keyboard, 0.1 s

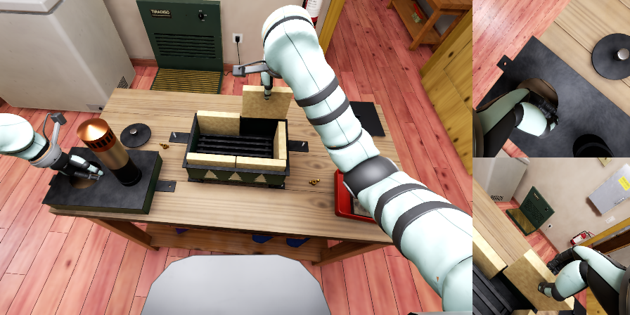R 75 372 415, 2 100 -3, 4 2 100, 14, tips 13 25 104, 20 51 105, 6 51 105. L -367 540 275, 83 55 -8, 55 -84 -4, 0, tips 14 -41 99, 20 -51 107, 7 -50 108. Base. Camera 600, 0 85 52, 100 0 0

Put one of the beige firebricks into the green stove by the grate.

R> f2 x13
